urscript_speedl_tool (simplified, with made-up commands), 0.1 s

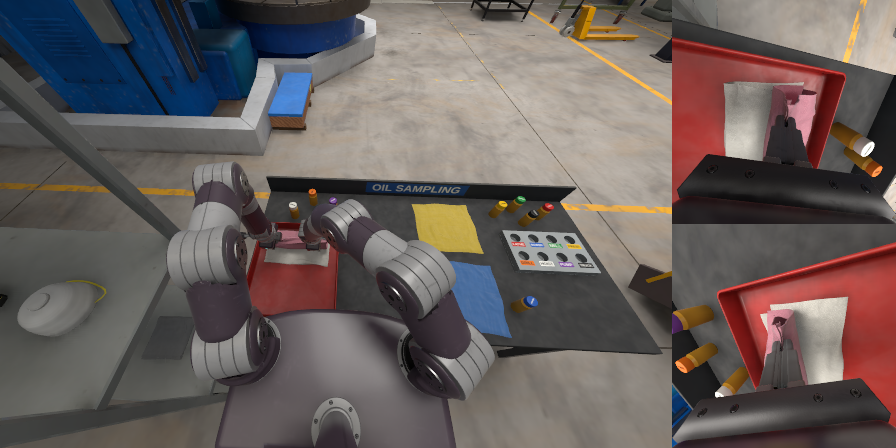R -78 798 464, 2 93 36, -6 36 -93, 3. L -255 801 473, -6 93 35, 8 -35 93, 3. Base. Camera 879, 0 82 57, 100 0 0

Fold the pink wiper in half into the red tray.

right: speedl(in_tool([-0.001, 0.074, 0.027, 0.06, 0.00, 0.00]), a=5)
right: rq_move(255)
left: speedl(in_tool([-0.005, -0.071, 0.025, -0.12, 0.04, 0.01]), a=5)
left: rq_move(255)
set_base([0.000, 0.000, 0.00])
